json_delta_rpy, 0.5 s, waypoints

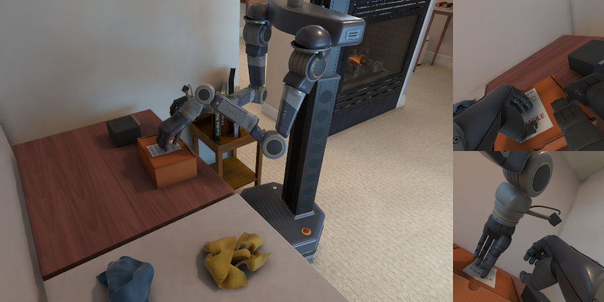R 506 21 156, 87 14 -47, 47 5 88, 22, tips 15 28 125, 21 65 126, 4 65 126, -12 66 122, -27 67 109. L 557 96 99, 12 -16 -98, -98 -17 -9, 27, tips 15 -27 124, 21 -68 125, 4 -69 125, -13 -69 121, -27 -71 109. Base. Camera 689 1120 748, -27 -78 -56, -94 33 0

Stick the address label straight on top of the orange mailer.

{"right": {"position": {"x": 9.3, "y": -16.0, "z": 34.4}, "rotation": {"roll": 1.7, "pitch": 9.8, "yaw": -3.8}, "grip": 0.72, "thumb": {"thumb_x": 0.0, "thumb_y": -24.1, "thumb_z": 0.1}, "index": {"index_x": 0.0, "index_y": 24.2, "index_z": 0.0}, "middle": {"middle_x": 0.0, "middle_y": 23.2, "middle_z": 0.0}, "ring": {"ring_x": 0.0, "ring_y": 19.3, "ring_z": 0.0}, "little": {"little_x": 0.0, "little_y": 23.7, "little_z": -0.8}}, "left": {"position": {"x": -7.0, "y": 10.7, "z": 22.7}, "rotation": {"roll": -1.3, "pitch": -0.4, "yaw": -2.0}, "grip": 0.82, "thumb": {"thumb_x": 0.2, "thumb_y": 28.4, "thumb_z": 0.0}, "index": {"index_x": 0.0, "index_y": -21.4, "index_z": 0.1}, "middle": {"middle_x": 0.6, "middle_y": -21.8, "middle_z": 0.2}, "ring": {"ring_x": 0.1, "ring_y": -21.2, "ring_z": 0.4}, "little": {"little_x": 0.0, "little_y": -18.6, "little_z": 0.1}}}
